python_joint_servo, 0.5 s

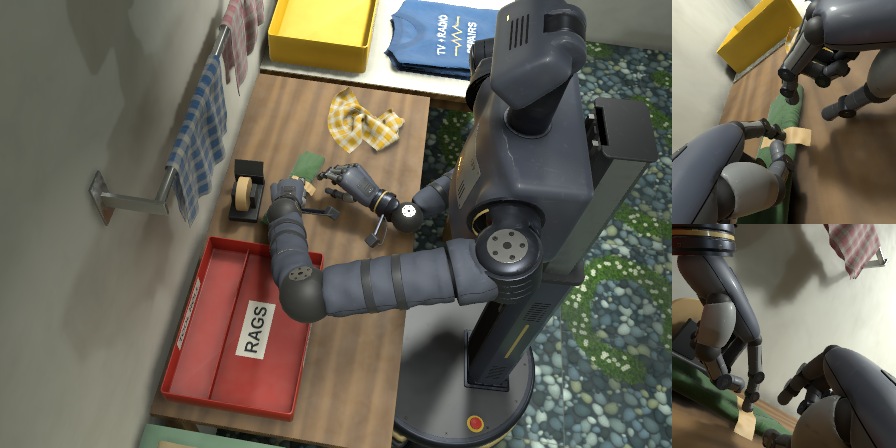R joints -20 14 -40 109 83 71 -83, 399 -174 823, 73 -39 -57, 50 -27 82, 14, tips 15 26 124, 15 67 125, 7 43 74, -10 40 66, -21 39 59. L joints 76 12 -116 82 -77 14 151, 465 -120 790, 2 -19 -98, -10 98 -19, 0, tips 32 -78 94, 30 -111 120, 5 -40 64, -10 -38 59, -22 -37 55. Torso joints 706. Base. Camera 316 765 2099, 3 -54 -84, -99 -10 3
right.servo_j([-0.354, 0.241, -0.700, 1.898, 1.445, 1.233, -1.453])
right.gripper.move(0.014)
right.move_thumb(0.015, 0.026, 0.124)
right.move_index(0.015, 0.067, 0.125)
right.move_middle(0.007, 0.043, 0.074)
right.move_ring(-0.010, 0.040, 0.066)
right.move_little(-0.021, 0.039, 0.059)
left.servo_j([1.323, 0.207, -2.018, 1.433, -1.345, 0.247, 2.641])
left.gripper.move(0.000)
left.move_thumb(0.032, -0.078, 0.094)
left.move_index(0.030, -0.111, 0.120)
left.move_middle(0.005, -0.040, 0.064)
left.move_ring(-0.010, -0.038, 0.059)
left.move_little(-0.022, -0.037, 0.055)
torso.move(0.706)
base.move(0.000, 0.000, 0.000)

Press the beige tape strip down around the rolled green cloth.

right.servo_j([-0.353, 0.241, -0.699, 1.898, 1.446, 1.232, -1.454])
right.gripper.move(0.015)
left.servo_j([1.299, 0.194, -1.981, 1.377, -1.313, 0.296, 2.583])
left.move_index(0.028, -0.107, 0.122)
left.move_little(-0.021, -0.037, 0.055)
